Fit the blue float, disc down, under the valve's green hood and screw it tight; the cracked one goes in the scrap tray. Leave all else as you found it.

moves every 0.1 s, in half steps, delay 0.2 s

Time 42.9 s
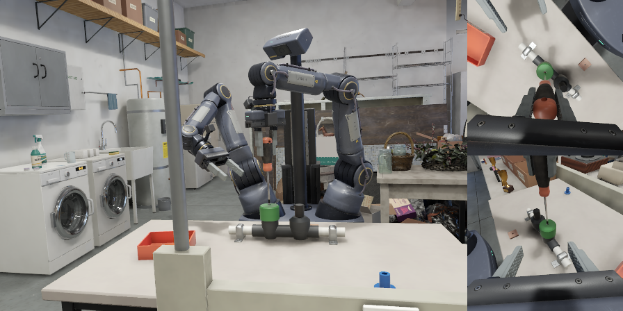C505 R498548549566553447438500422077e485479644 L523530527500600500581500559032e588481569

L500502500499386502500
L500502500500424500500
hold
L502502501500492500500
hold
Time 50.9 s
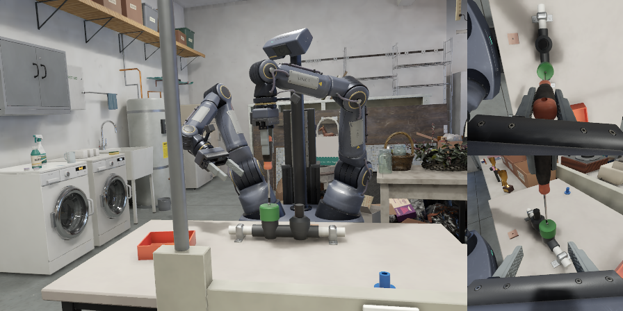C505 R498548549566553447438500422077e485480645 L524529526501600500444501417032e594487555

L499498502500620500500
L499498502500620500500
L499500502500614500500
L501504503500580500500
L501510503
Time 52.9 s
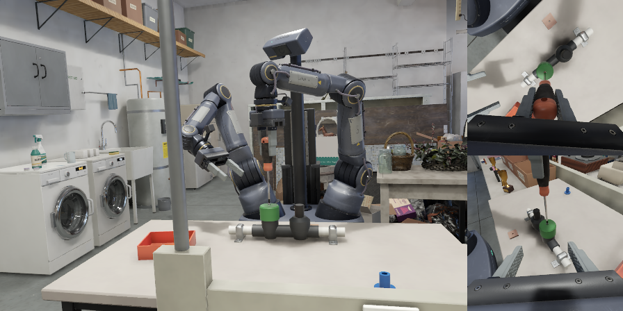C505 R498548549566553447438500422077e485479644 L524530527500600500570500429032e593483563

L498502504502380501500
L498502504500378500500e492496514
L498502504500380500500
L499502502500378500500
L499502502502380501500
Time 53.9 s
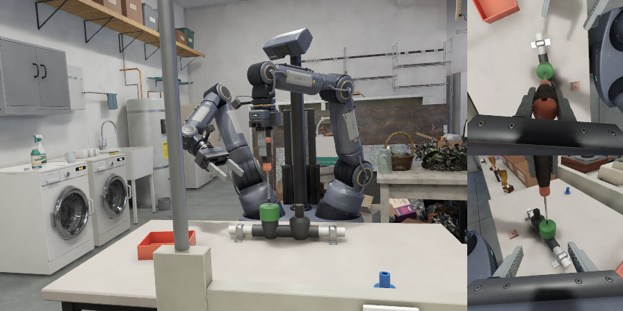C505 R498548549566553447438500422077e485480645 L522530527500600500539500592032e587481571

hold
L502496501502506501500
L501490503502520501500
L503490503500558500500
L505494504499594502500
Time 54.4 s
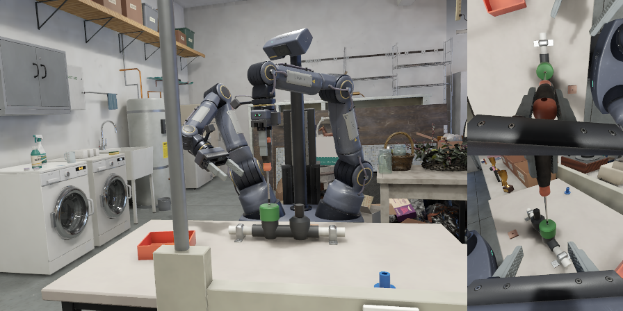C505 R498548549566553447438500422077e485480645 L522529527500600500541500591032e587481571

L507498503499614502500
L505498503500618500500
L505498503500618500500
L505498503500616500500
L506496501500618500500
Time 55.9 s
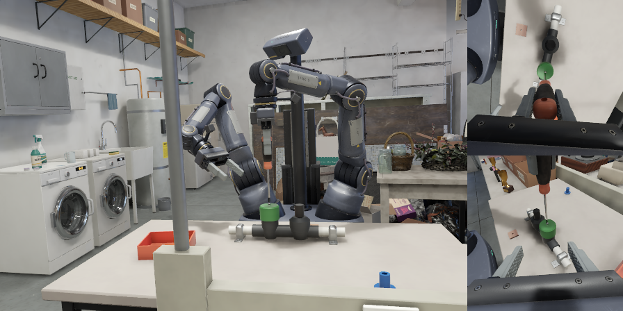C505 R498548549566553447438500422077e485479645 L524528526501600500469501405032e593486557

L500498500500620500500
L500498500500618500500
L500498500500620500500
L499500502500618500500
L498500504499614502500
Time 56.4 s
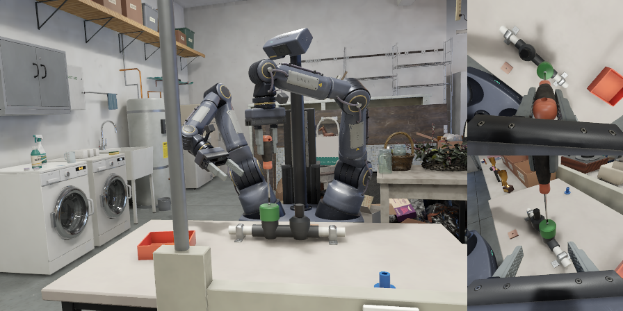C505 R498548549566553447438500422077e485479644 L523529526501600500402501479032e594490552

L501504503499580502500
L501508503
L504506502500468500500
L504502502500416500500
L504502500500388500500
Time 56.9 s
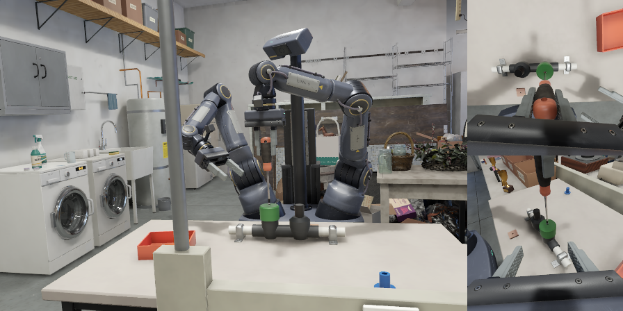C505 R498548549566553447438500422077e485479645 L523530526500600499404500527032e595491550

L505502503500382500500e499492513
L505502503500380500500
L505502503500380500500
L505502504502378501500
L504502506500378500500
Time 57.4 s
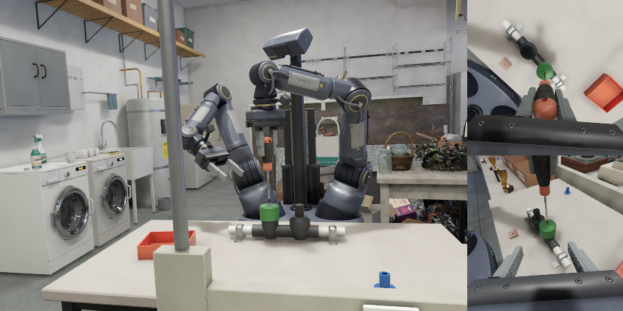C505 R498548549566553447438500422077e485479644 L524530526500600500426500433032e594488554

L504502506500380500500
L502502505500378500500
L502502505502380501500
L502502505502378501500
L501502507500378500500
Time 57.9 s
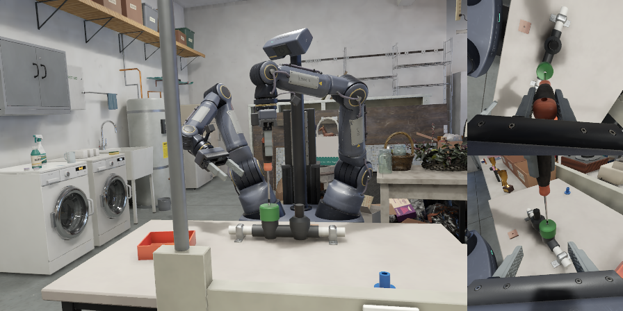C505 R498548549566553447438500422077e485479644 L524530527500600500521500402032e594485559

L499502506500382500500
L497502505500380500500
L498502504502380501500
L498502504502380501500
L498502504499378502500
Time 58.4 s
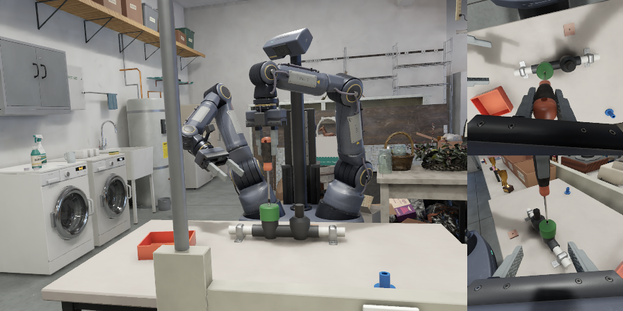C505 R498548549566553447438500422077e485479644 L523530527500600500595500469032e591483565

L498502504499380502500
L499502502499378502500
L498502499502378501500
L498502499500388500500
L499502502500426500500
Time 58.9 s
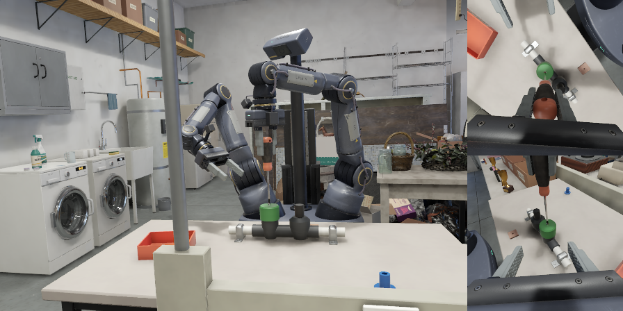C505 R498548549566553447438500422077e485479644 L523530527500600500574500568032e588481570

L501502503499468502500
hold
hold
L501496503500508500500
L501490503500522500500
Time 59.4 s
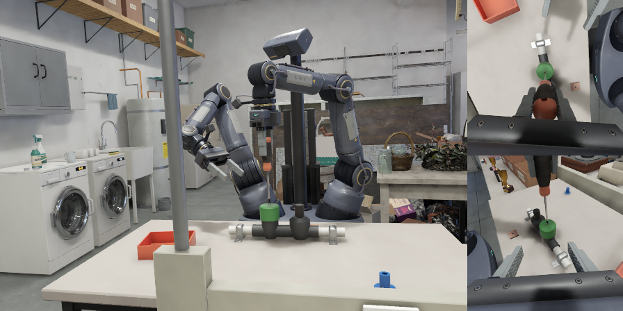C505 R498548549566553447438500422077e485479644 L523530527500600500548500588032e587481571

L503490503500558500500
L505494503501594503500
L507498503502614501500e518506475
L505498503500618500500
L505498503500618500500
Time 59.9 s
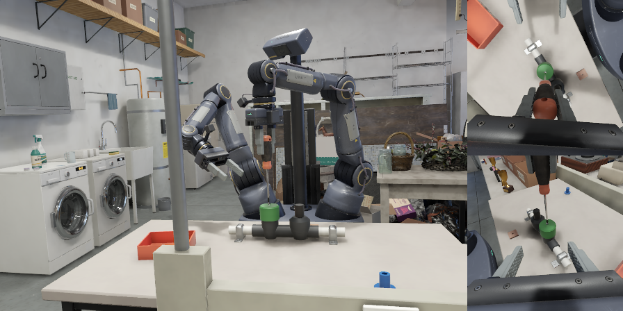C505 R498548549566553447438500422077e485480645 L523529527499600500589500546032e589482568

L505498503500618500500
L506498501500616500500
L504498500500620500500
L505498498500620500500
L505498498500618500500
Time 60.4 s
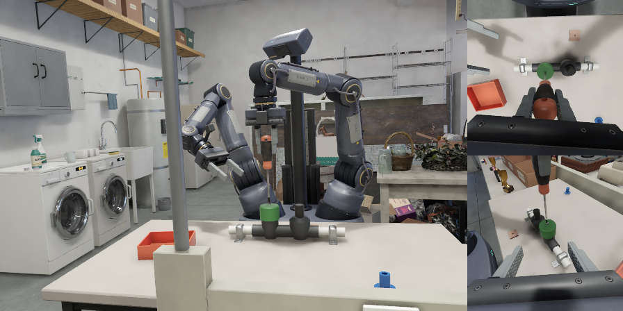C505 R498548549566553447438500422077e485480645 L523528527500600501585500447032e592483563

L504498500500618500500
L503498499500618500500
L503500499499622502500
L501498498499618502500
L501498498500618500500
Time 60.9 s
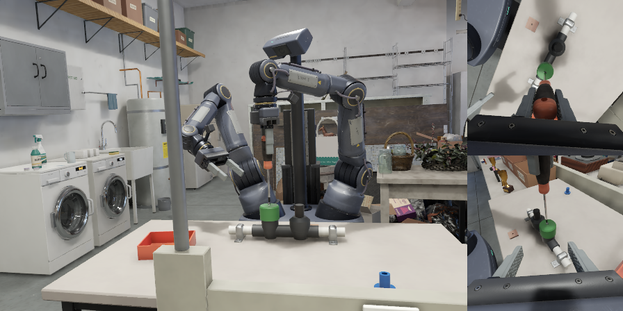C505 R498548549566553447438500422077e485480645 L524528527501600500496500400032e593485558

L501498498500616500500
L500500500500618500500
L500498500500620500500
L499498502500620500500e501518474
L499498502500618500500
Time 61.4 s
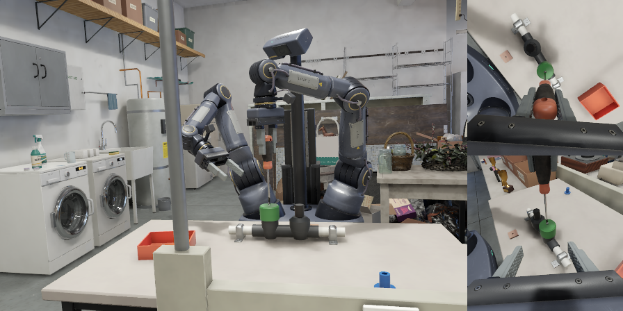C505 R498548549566553447438500422077e485480645 L523528526501600500411501454032e594488554

L499500502500618500500
L499500502500614500500
L501504503499578502500
L501508503
L504506502500470500500
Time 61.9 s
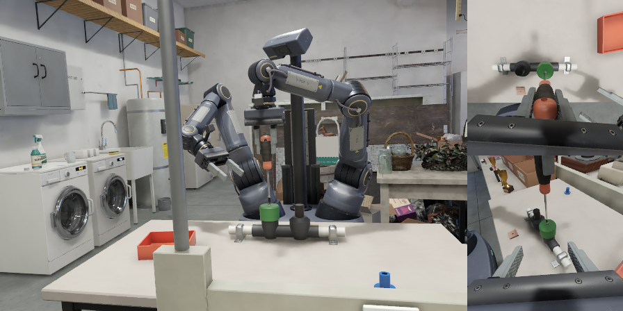C505 R498548549566553447438500422077e485480645 L523529526500600500410501544032e594492549

L504502502500416500500
L504502500500388500500
L505502503500382500500
L505502503500378500500
L505502503500380500500
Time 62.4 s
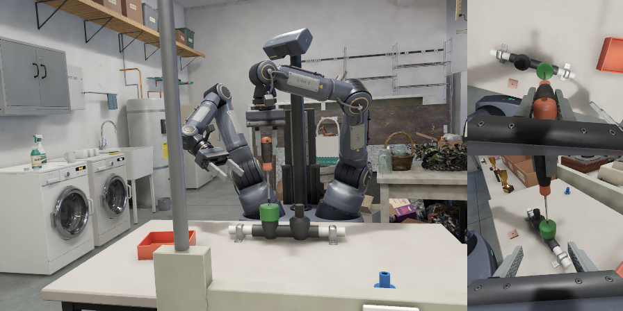C505 R498548549566553447438500422077e485480645 L523529526500600500402500482032e595489552

L505502504502378501500
L505502504502378501500
L504502506500378500500
L502502505501378498500e496492514
L502502505503378499500
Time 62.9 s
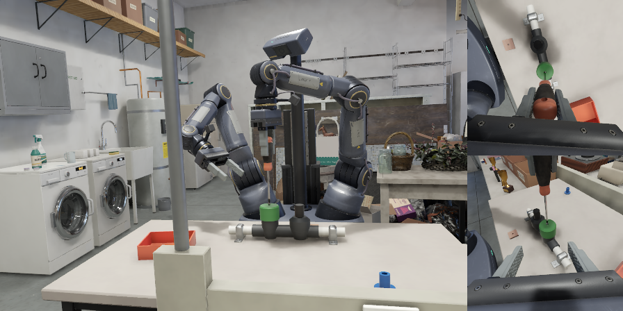C505 R498548549566553447438500422077e485480644 L524529526500600500466500406032e594486557

L502502505502378501500
L501502507500378500500
L501502507500378500500
L499502506502376501500
L500502504502380501500
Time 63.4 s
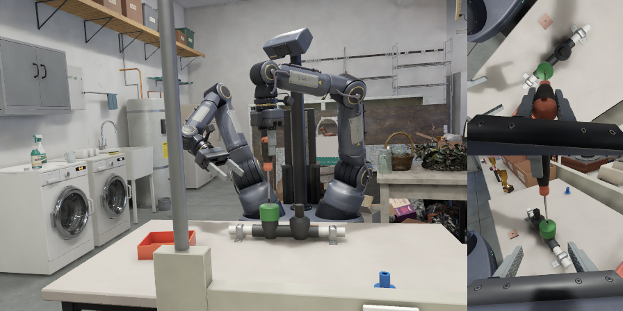C505 R498548549566553447438500422077e485479644 L524529527500600500565500424032e593483562

L497502505502378501500
L498502504500380500500
L497502503500378500500
L497502501502378501500
L497502501500376500500
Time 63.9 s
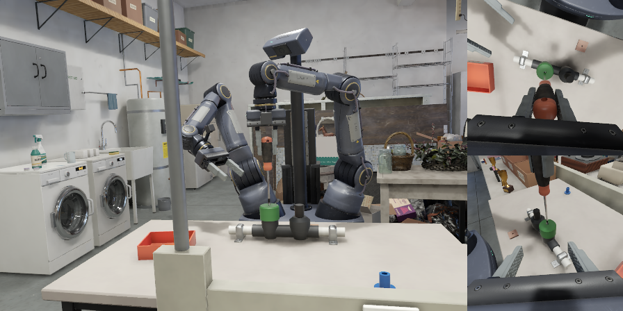C505 R498548549566553447438500422077e485479644 L523529527500600500599500517032e590482567

L499502502499386502500
L499502502499424502500
hold
hold
hold
